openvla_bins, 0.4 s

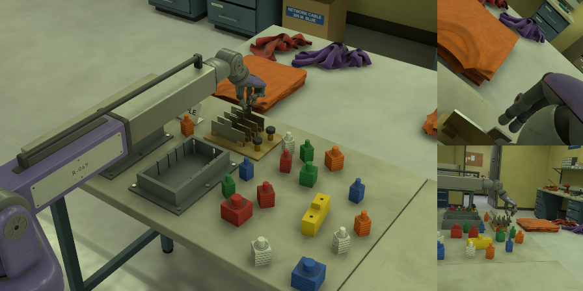R 91 -131 1960, 3 81 58, 62 -47 63, 16, tips 15 32 122, 24 63 123, 6 63 123, -9 31 78, -18 32 71. Base. Camera 1115, -3 -82 -58

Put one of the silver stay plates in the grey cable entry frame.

128 132 131 128 128 128 37 128 130 128 128 128 128 128 126 128 128 128 128 128 128 128 128 128 128
